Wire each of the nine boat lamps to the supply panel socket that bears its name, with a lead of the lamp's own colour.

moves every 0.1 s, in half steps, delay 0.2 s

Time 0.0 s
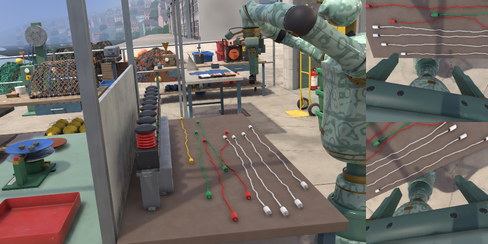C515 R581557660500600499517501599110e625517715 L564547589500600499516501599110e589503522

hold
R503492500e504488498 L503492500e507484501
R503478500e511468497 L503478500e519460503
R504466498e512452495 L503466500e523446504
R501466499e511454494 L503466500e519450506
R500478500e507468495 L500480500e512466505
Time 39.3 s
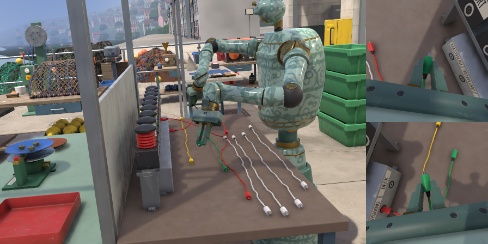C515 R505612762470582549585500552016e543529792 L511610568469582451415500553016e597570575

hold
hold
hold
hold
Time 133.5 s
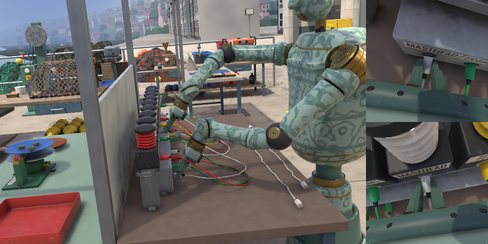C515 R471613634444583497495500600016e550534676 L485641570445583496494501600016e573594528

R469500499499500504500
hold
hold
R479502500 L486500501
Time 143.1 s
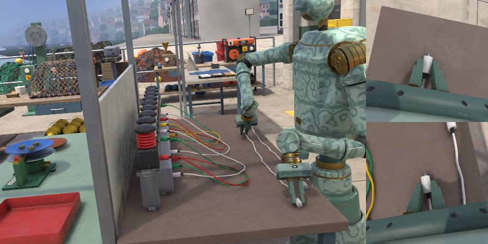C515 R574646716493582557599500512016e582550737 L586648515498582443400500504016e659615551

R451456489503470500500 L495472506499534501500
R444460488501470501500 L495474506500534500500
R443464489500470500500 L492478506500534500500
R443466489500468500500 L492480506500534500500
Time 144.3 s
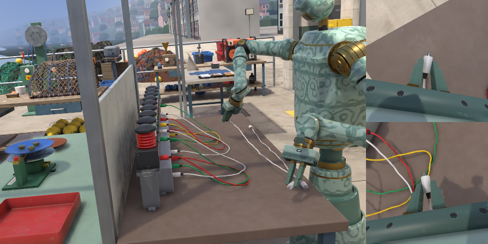C515 R548625711465582546580500560016e582532737 L582634519459581459430500571016e674598522

L495486506500532500500
L495488506501526501500
L496490504501518501500
R500498500 L497492503500512500500
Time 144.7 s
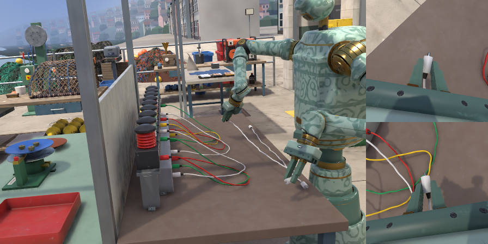C515 R549625711465582546580500560016e582532737 L580631521450582470449500586016e676588511

hold
hold
hold
hold
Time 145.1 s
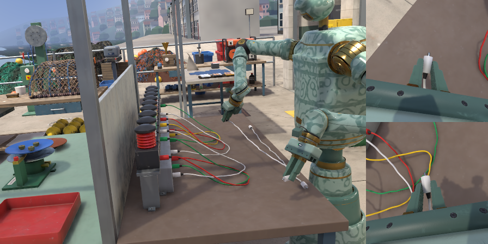C515 R548625711465582546580500560016e582532737 L580629521447582476458500591016e676583508

B502502500
B508508499
B515516499
B521523498
B524527498
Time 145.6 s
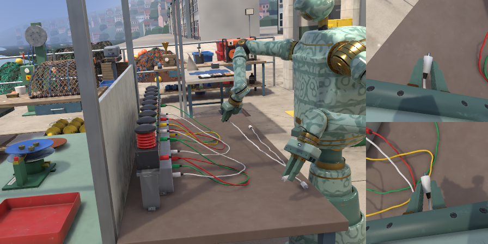C515 R547625709465582546580500560016e581532735 L578629520447581476458500591016e675583506

B523526498
B520521498
B514514499
B506506500
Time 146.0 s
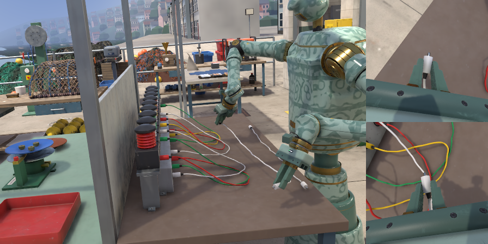C515 R538625697465582546580500560016e572532725 L567630508447582476459500591016e665583495

hold
hold
hold
hold
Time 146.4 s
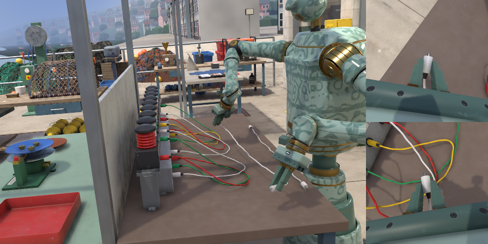C515 R536625695465582546580500560016e569532721 L565629506447581476459500591016e661583491

R493496496500496500500 L491498508500502500500
R488490492500490500500 L480492520500504500500
R478482486500482500500 L464486532500506500500
R465476479500476500500 L447484544500508500500
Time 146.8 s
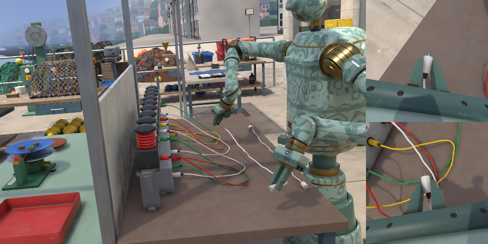C515 R535625695464582546579500562016e569531721 L564629507447581477459500591016e661584491

R454472473500470500500 L434480556500510500500
R447472469500466500500 L424476564501510499500
R444474466500464500500e503498503 L420472568503512500500
R446476465500464500500e505506507 L420472568501512501500
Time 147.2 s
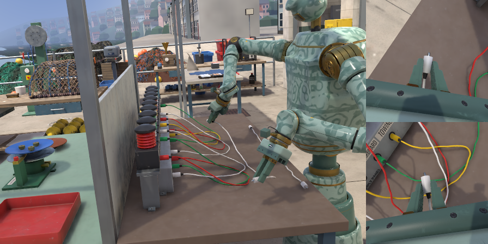C515 R526620689456582538565500576016e569528720 L551625517446582479465501594016e647591493

R446478465499464501500 L420474568501512501500
R444480466499464501500 L420474568500512500500
R444490469500464500500 L420474568500512500500
R446504471500466500500e493514493 L420472568501512501500
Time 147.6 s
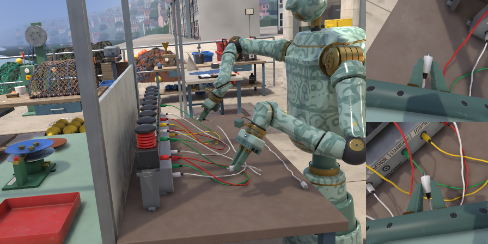C515 R514615682448582525543500590016e569527720 L534620532445582485473500596016e624600503

R446526476500468500500e493538499 L420472568501512501500
R448546483500470500500e488546492 L423474568501512501500
R448564489499472501500e483546483 L423476568500512500500
R453572490497474500500e483548480 L420474566501512501500
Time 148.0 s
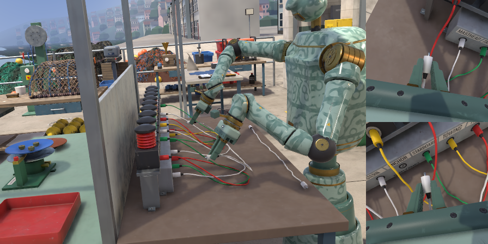C515 R502618676444582511519499598016e568531719 L516614547444582490482500598016e604601515

R460572494499478499500 L420480557501512501500
R466560496500482500500 L421486547501510501500
R474542496499486501500e495542488 L427494534501508501500
R486528498499490501500e501534496 L436500521501506501500
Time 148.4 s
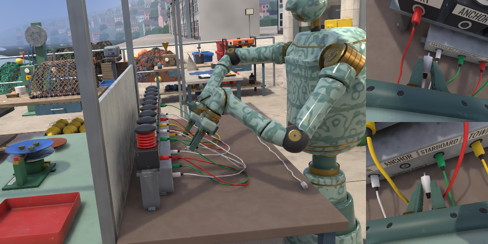C515 R491633675443582500500500600016e564541714 L498610560443582494491500600016e587596527

R496514499e501518499 L454504507
R501504499e500506500 L472506499
Re500502500 L487506494
hold
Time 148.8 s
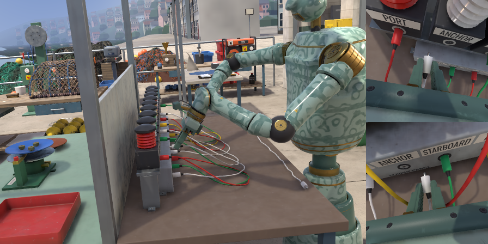C515 R488638674443582496494500600016e563548712 L486610565443582496494500600016e577589533

L501500499
hold
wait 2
R500500492 L499500507
R496502483 L494502516
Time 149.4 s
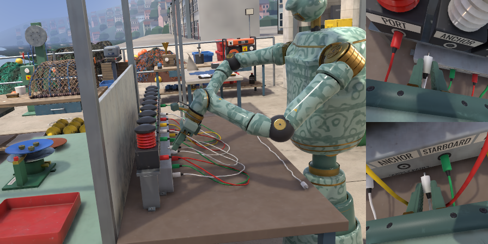C515 R488638674443582497494500600016e563548712 L485610564443582497494500600016e577588533

R493506472 L489506528
R491508462 L485508535
R488508460 L484508536
R485506465 L481506534
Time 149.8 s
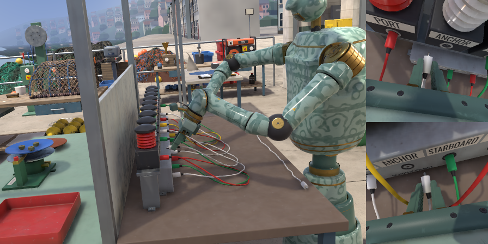C515 R487639671443582497494500600016e562549710 L483611567443582497494500600016e575587536

R483504477 L479504524
R481500488 L479500511
R480498493 L482500502
R480498496 L482498500
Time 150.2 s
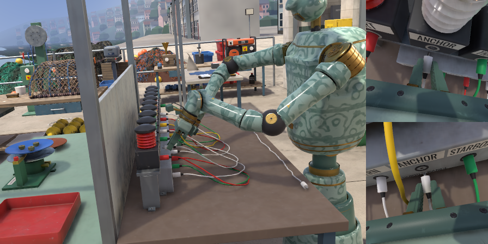C515 R484640664443582497494500600016e559551703 L479613574443582497494500600016e572584542

R480500498 L481500497
R474500499 L477500499
R472500499 L473500497
R469500499 L470502498
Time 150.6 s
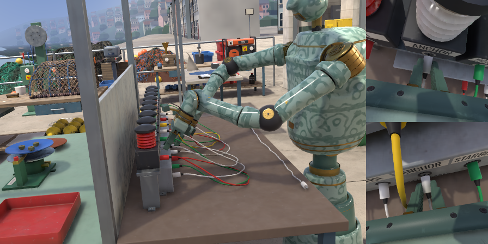C515 R481640663443582497495500600016e557552700 L476613575443582497494500600016e570581544

R469502499 L470502498
L474502499
R470502498500500503500
hold
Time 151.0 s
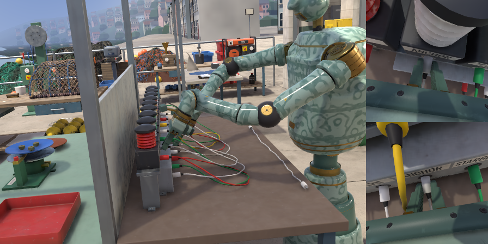C515 R480640663444583497494500600016e557552698 L474613574444583497494500600016e568579546

hold
R482502500 L484502499
R493502499 L494502500
R500500500 L501502499
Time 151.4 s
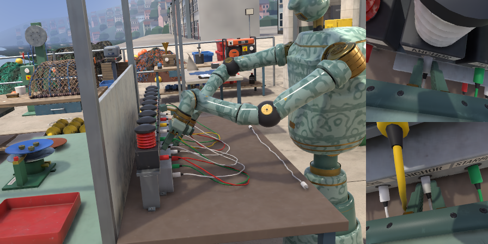C515 R480640663444583497495500600016e557552697 L474613574444583497494500600016e568579546

R506500500 L506502500
R506500500 L507502498500500503500
R506500500
hold
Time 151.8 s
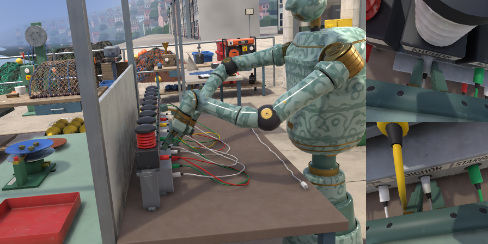C515 R480640663443582497494500600016e557551700 L474613575443582497494500600016e569581544

hold
R506500500500500500511 L504500498500500497511
hold
R508492500 L507490501500500500500
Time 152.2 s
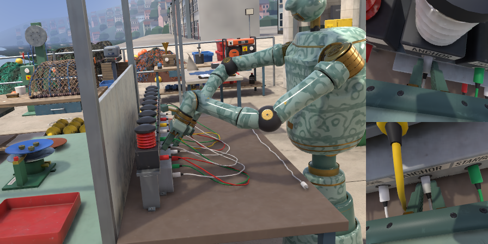C515 R480640663442582497494500600016e557551700 L474613575442581497494500600016e570582544

R511480502 L513482501
R523466504500506500500 L524470497500496500500
R534452504500512500500 L536458492500490500500
R543436506500520500500 L550460480500482500500
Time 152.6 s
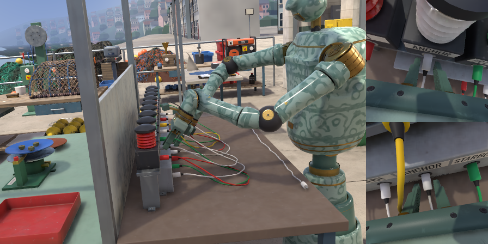C515 R482639663442582497494500600027e558550701 L476611574443582497495500600027e570582544

R550426507501526499500 L559468467499474499500e522528490
R556428509501532499500 L562488451500468497500
R557436511500536500500 L564504437500464497500
R557450514500538500500 L565514430499462499500
